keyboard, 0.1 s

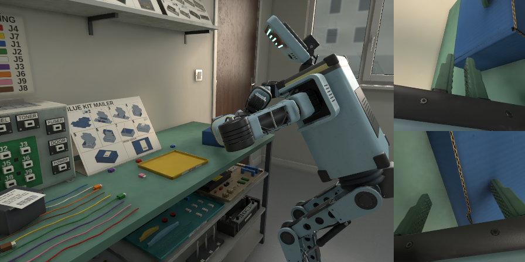R 212 379 1377, -46 86 22, -77 -51 38, 88. L 99 330 1293, -16 26 95, 31 93 -20, 16. Base. Camera 441, 0 26 97, 100 0 0

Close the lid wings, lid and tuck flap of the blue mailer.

R> d1 r10 w2 x1 L> a11 s10 k1 q1 j1
